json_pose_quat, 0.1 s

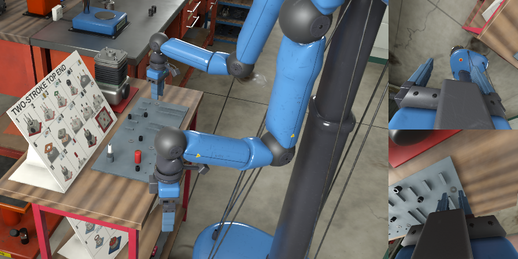R 447 -364 854, 0 0 -100, -41 -91 0, 26. L 347 347 940, 0 0 -100, 17 -99 0, 94. Base. Camera 309 1145 1775, -1 -81 -58, -100 -4 8
{"right": {"position": [0.447, -0.364, 0.854], "rotation": [0.000, 0.978, -0.209, -0.001], "gripper": 0.026}, "left": {"position": [0.347, 0.347, 0.940], "rotation": [0.000, -0.996, -0.086, 0.001], "gripper": 0.094}, "base": [0.000, 0.000, 0.000]}

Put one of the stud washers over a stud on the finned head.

{"right": {"position": [0.447, -0.365, 0.836]}, "left": {"position": [0.348, 0.347, 0.940]}}
